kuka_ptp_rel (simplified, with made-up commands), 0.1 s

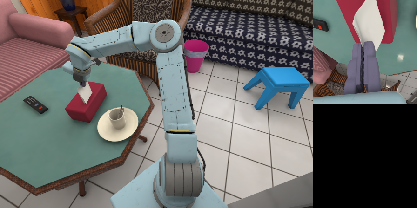R joints 39 54 76 97 -76 64 -93, 633 74 677, 28 20 -94, -77 -54 -35, 2. Torso joints 177. Base. Camera 0 137 1160, 51 -40 -76, -62 -78 0

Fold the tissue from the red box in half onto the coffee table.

GRIP(0.3)
